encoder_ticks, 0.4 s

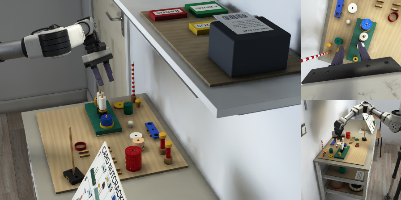R joints 36 104 -100 107 -98 95 133, 752 45 167, 20 -40 -89, -89 -45 0, 42. Torso joints 678. Base. Camera 351 -1685 1044, 28 83 -48, 95 -32 -1
2462,3236,915,3263,928,3125,3559,42,678,0,0,2048

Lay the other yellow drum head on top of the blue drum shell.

2426,3180,884,3192,871,3025,3381,66,678,0,0,2048
